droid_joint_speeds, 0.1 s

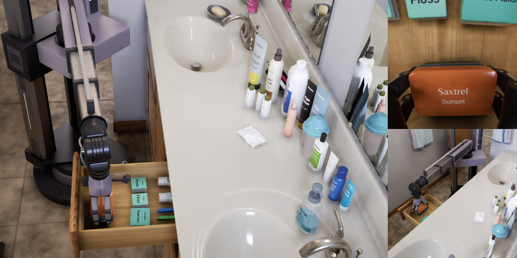R joints 38 160 160 0 -90 7, 681 -490 664, 0 0 -100, 71 -70 0, 96, tips 19 -57 148, 18 55 147, -18 56 147, -18 -57 147. Torso joints 580. Camera 1509 -1216 1921, -43 63 -65, 79 60 5

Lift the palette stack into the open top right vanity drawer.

[0.00, 0.000, 0.000, 0.00, 0.00, 0.00, 0.36, 0.000, 0.000, 0.000, 0.000, 0.000, 0.000, 0.000, 0.000, 0.000, 0.000, 0.000, 0.000, 0.000]
